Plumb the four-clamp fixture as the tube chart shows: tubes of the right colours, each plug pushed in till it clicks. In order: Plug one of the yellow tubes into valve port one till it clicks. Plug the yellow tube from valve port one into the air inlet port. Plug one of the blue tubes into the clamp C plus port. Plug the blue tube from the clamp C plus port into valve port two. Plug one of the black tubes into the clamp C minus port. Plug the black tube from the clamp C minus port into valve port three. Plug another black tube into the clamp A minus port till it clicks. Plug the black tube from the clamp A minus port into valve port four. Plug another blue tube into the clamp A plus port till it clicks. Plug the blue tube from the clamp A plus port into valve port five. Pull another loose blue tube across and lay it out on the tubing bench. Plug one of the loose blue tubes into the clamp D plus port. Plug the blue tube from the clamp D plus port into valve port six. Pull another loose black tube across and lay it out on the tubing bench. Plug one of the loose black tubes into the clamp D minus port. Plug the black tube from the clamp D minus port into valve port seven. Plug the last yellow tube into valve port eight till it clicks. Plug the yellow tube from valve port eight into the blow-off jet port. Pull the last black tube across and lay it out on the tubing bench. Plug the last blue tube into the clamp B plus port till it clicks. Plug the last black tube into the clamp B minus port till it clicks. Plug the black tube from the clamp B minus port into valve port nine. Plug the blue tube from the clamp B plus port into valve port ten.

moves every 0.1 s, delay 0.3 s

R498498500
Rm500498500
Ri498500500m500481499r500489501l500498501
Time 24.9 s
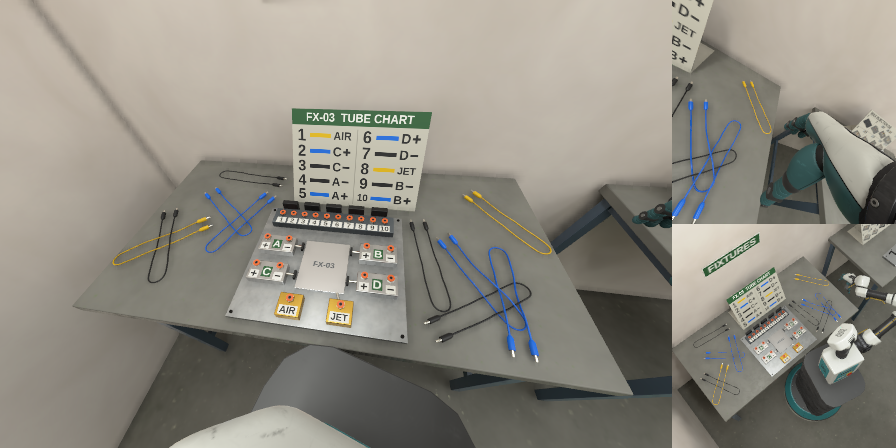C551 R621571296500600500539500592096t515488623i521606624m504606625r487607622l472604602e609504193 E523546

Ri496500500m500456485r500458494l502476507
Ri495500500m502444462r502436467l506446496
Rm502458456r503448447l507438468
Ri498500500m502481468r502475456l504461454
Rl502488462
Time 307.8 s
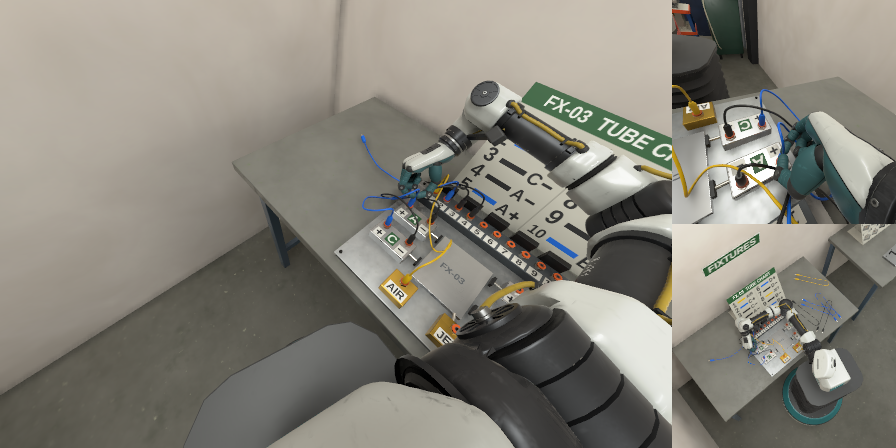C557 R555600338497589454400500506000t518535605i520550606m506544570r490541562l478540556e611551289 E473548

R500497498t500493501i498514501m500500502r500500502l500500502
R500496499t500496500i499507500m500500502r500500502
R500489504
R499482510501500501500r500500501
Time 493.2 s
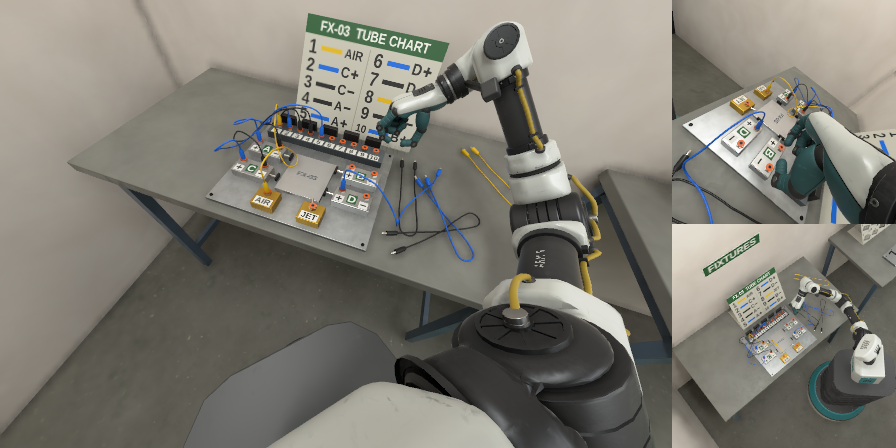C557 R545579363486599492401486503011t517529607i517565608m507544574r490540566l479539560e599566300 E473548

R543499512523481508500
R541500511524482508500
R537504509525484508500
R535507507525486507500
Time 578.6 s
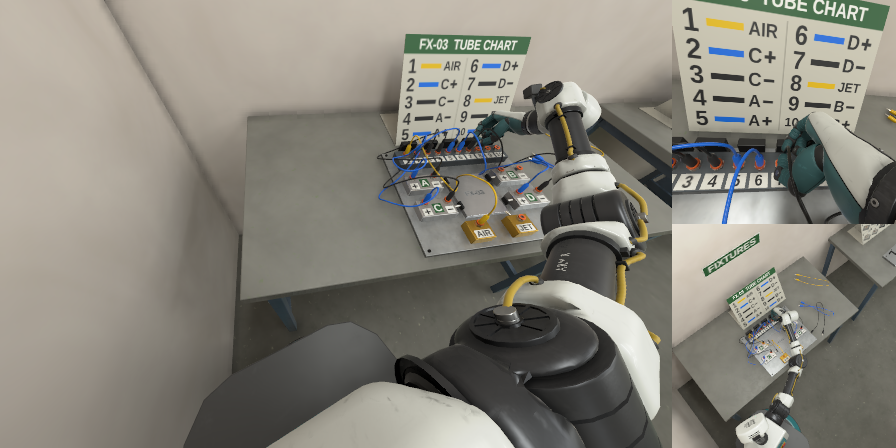C557 R616598399454588508517500599000t518537606i519554608m507544574r490540566l478539560e604562296 E473548

R499500497i501495499
R498500497t501509496i502493495m500500499r500500499l501500499
R498502497t502518491i503486489m500500497r500500497l501500497
R499504497t503524486i505482484
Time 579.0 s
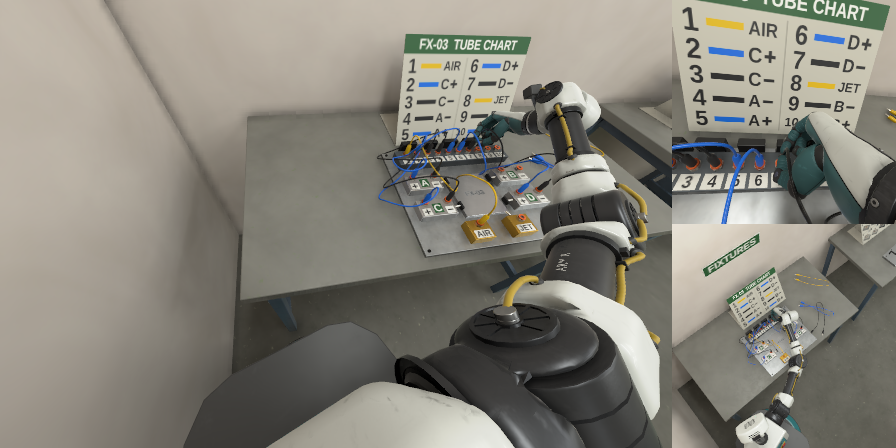C557 R616598399454588508517500599000t518533606i520550608m507544574r490540566l478539560e604562296 E473548

R499505497m500500497r500500497l501500497
R499507497t503522486i505481485m500500497r500500497l501500497
R499509498m500500497
R499510498m500500497r500500497l500500498
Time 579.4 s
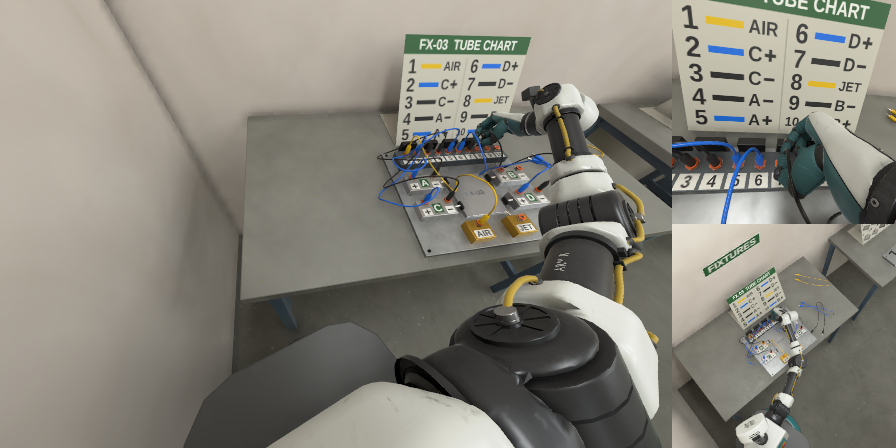C557 R616599399454588508517499599000t518536605i520549606m507544571r490540563l479539557e604563296 E473548

R499511498m500500497r500500497l500500498
R499511498m500500497l500501498
Rm500500497r499501498l500501498
Rm500500497
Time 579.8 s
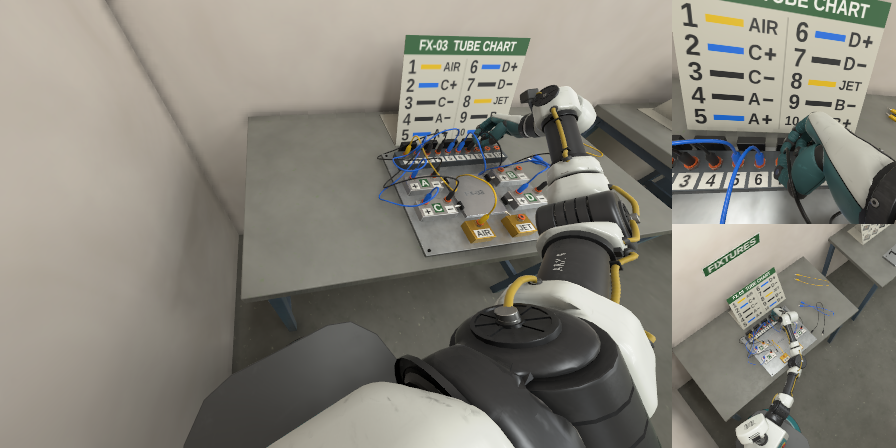C557 R616600400454588509517499599000t518537605i520549606m507544567r491540560l479539554e604563297 E473548

Rm500501498l500501499
Rr500501499
hold
R499506498t502519490i504485489m500500501r500501500
R499499498500500500500t501508496i501497496m499501504r500500503l501499502
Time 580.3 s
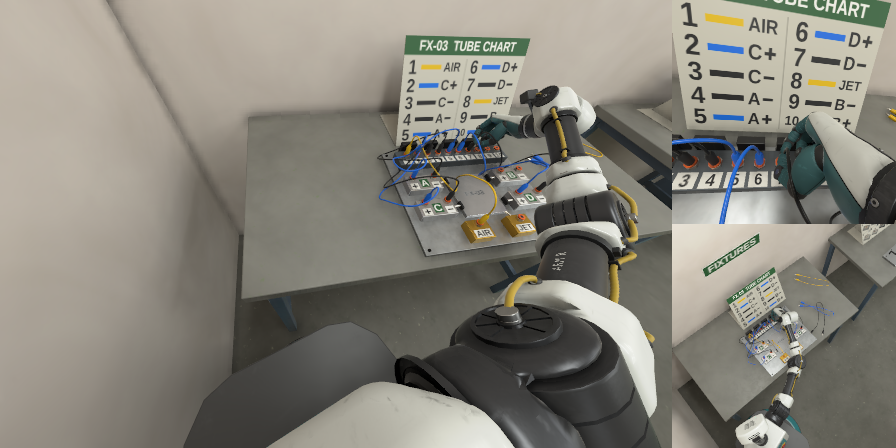C557 R616600400454588509517499599000t518537604i520549606m507545563r490541557l479541552e604564298 E473548

R499496497t499496501i498511501m499499508r500499504l501499506
R499496497t499492502i498515501m499499509r500499508l500499505
R499495497t499490504i497516502
R498495497t500493501i499509501m500499503l500500502
R501491496t500498500i500502501m500500502r500500502l500500502
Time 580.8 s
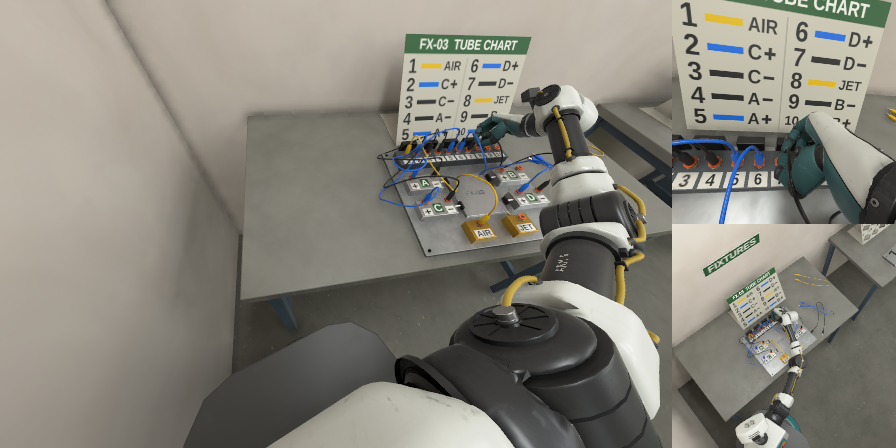C557 R616600399454588509517499599000t518536604i519555606m506544569r490540560l479540555e604563295 E473548

R506486495i500499500
R511478494501499499500t500501500
R513471493502496497500l501500501
R510470492503492495500
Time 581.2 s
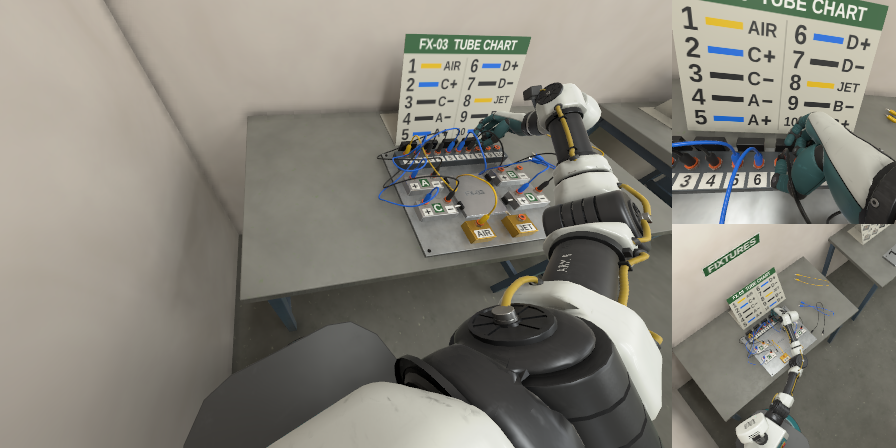C557 R616598399454588509517499599012t517528607i518566608m506543574r490540566l478539558e605562295 E473548

R503473491503488494500
R499480492503487493500
R498485493503489494500
R498491494503493496500
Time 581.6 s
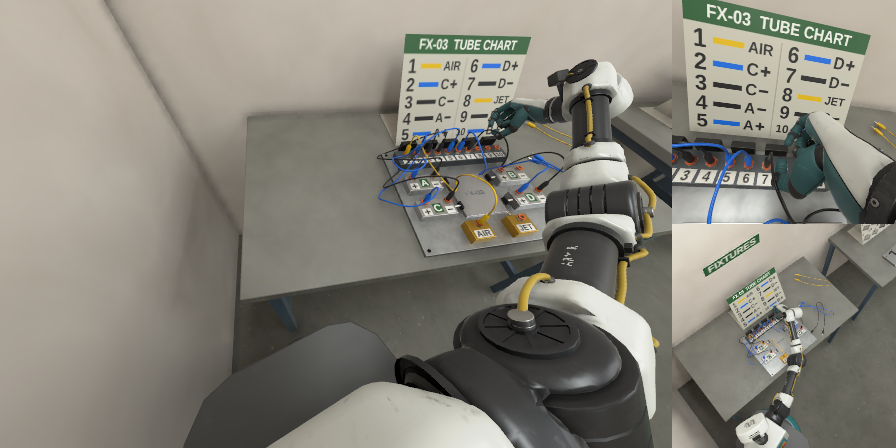C557 R622586397458591507507495600011t517529607i517566608m506543574r490540566l479539559e602558299 E473548

R498495495
hold
hold
hold
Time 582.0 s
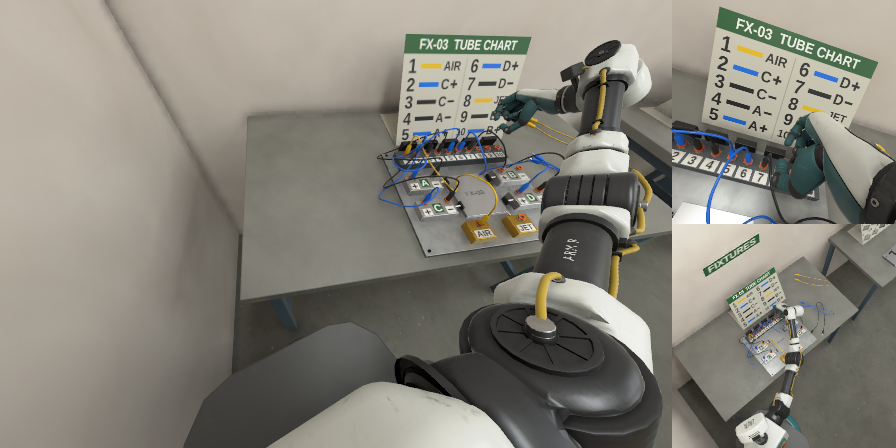C557 R622583396463593506495491600011t517529607i517566608m506543574r490540566l479539559e601556301 E473548

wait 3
B499498501
B497495502
B496493503
B495491504
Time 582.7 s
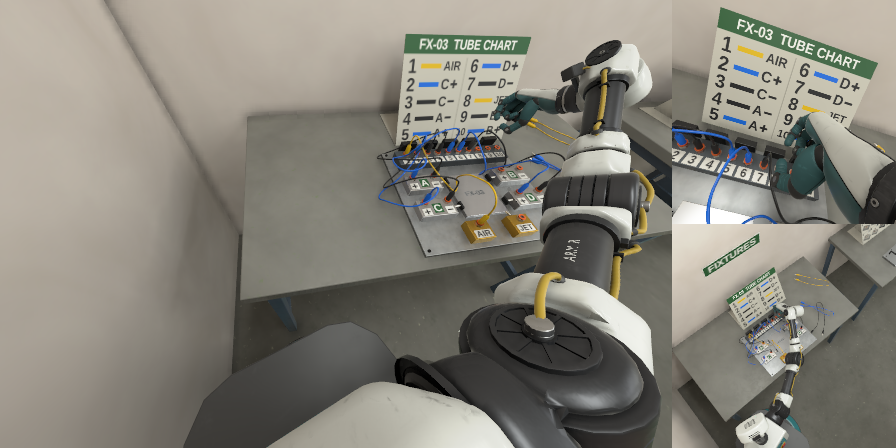C557 R622583396463593506496491600011t517529607i517566608m506543574r490540566l479539559e601556301 E473548

B493490504
B492488505
B491485507
B490483508
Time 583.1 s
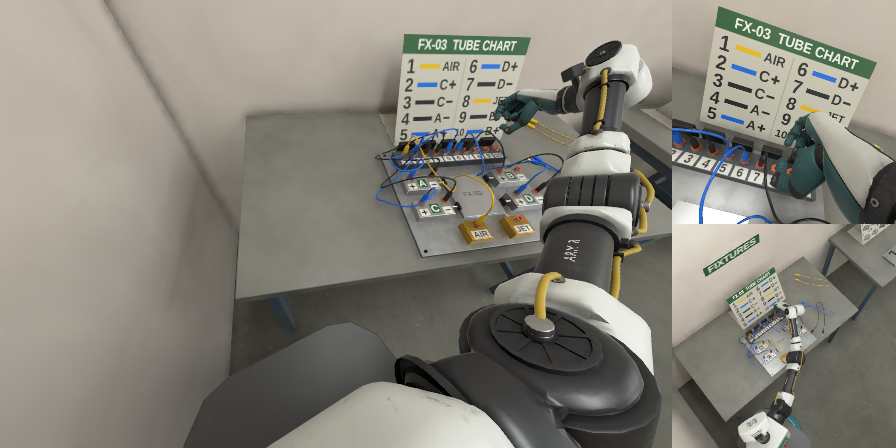C557 R622583395463593506496491600011t517529607i517566608m506543574r490540566l479539559e600556301 E473548

B489481508
B487479509
B486478509
B485476510
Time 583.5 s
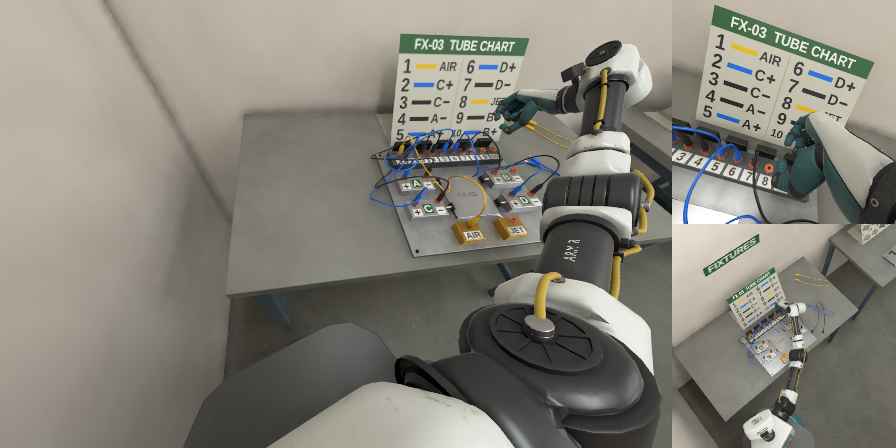C557 R622583395463593506496491600011t517529607i517566608m506543574r490540566l479539559e601556301 E473548

B485474511
B484472512
B482470513
B481469514
